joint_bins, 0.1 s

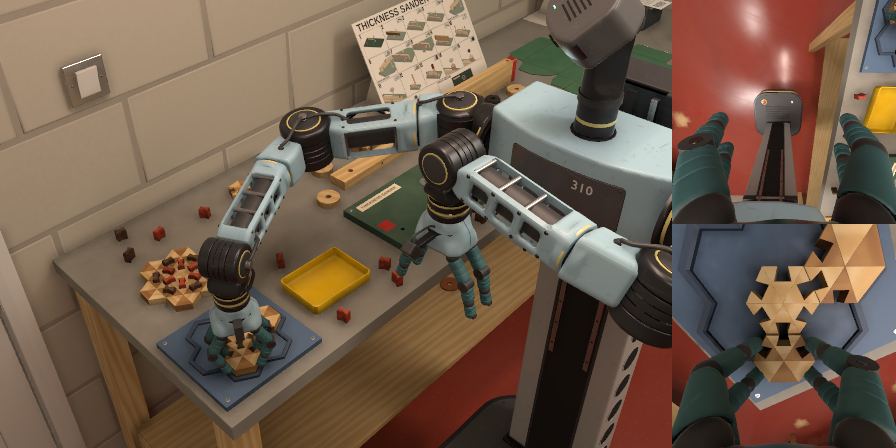R joints 83 51 -92 78 -92 82 56, 543 -321 34, -1 1 -100, -87 49 1, 42, tips 19 -29 131, 19 29 131, -19 29 131, -19 -29 131. L joints 106 9 -80 100 -73 99 4, 345 -51 245, 0 0 -100, 0 -100 0, 112, tips 19 66 131, 19 -66 131, -19 -66 131, -19 66 131. Torso joints 682. Base. Camera 1018 439 1001, -54 -58 -61, -71 70 -3

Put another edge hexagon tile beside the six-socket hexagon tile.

128 128 128 128 128 128 128 62 128 126 129 128 131 129 128 131 129 128 125 129 128 128 128 128 128 128 128 255 128 128 128 128 128 128 128 128 128 128 128 128 128 128 128 128
